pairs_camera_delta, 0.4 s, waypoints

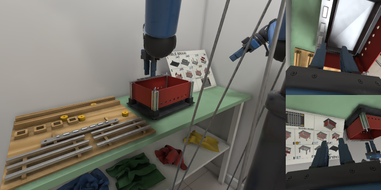R 501 -206 867, -65 55 52, -41 32 -85, 26. L 37 -116 830, 0 93 35, 67 27 -70, 36. Base. Camera 362, 0 -94 -35

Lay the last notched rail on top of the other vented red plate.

R: position x=-1 y=+0 z=-1 rotation rx=+0.0 ry=+0.0 rz=-0.1 | L: position x=-90 y=+74 z=-97 rotation rx=+0.0 ry=+3.3 rz=+1.2 | base forward=+0 left=+0 turn_left=+0.0
